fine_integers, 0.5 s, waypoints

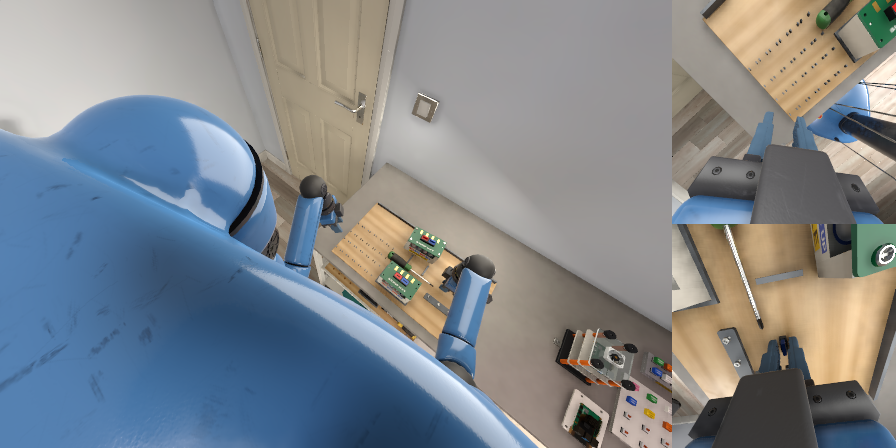R 498 -134 29, 0 0 -100, 100 1 0, 16. L 377 293 155, 20 -26 -95, -78 -62 0, 30. Base. Camera 79 43 874, 36 32 -88, 66 -75 0
49800,-13363,2938,22131,22279,21,1555,37740,29333,15513,26670,-12918,4440,3040,0,0,0

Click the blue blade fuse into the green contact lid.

49784,-13364,2941,22232,22180,21,0,37743,29335,15510,26693,-12854,4425,3040,-35,-19,0
